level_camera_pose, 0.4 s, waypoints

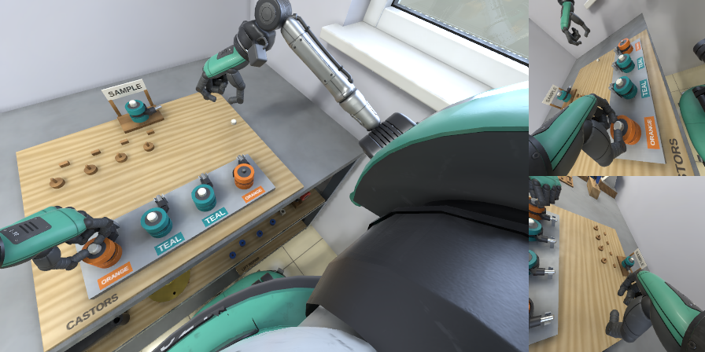R -79 343 439, -1 100 0, -100 -1 8, 17, tips 17 25 107, 17 69 108, 6 44 74, -10 40 66, -21 39 60. L -290 426 101, 1 100 0, -50 0 -87, 4, tips 18 -32 106, 18 -60 107, 7 -43 71, -10 -40 63, -21 -40 57. Base. Camera 498, 6 83 55, 100 -7 0
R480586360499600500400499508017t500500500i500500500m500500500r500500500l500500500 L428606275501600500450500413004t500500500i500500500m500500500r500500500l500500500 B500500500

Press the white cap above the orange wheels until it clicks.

R480586360499600500400499507017 L428605275501600500451500413000t500495498i501507498m500500496r500500496l500500497
